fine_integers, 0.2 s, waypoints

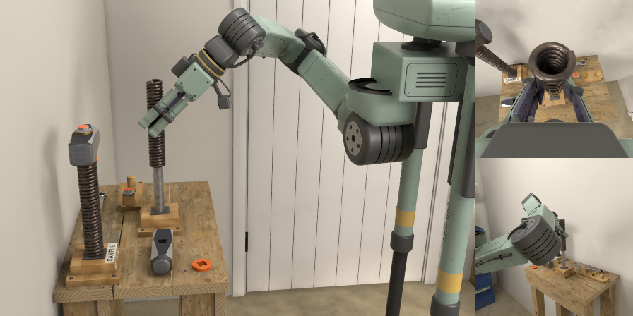R 674 -12 227, 71 0 -71, -2 -100 -2, 32. Base. Camera 538 1085 536, -3 -94 -33, -100 3 0
67370,-1233,22723,-28944,461,-11961,3242,0,0,0

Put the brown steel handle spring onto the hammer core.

67370,-1233,15723,-28948,460,-11911,0,4,28,3
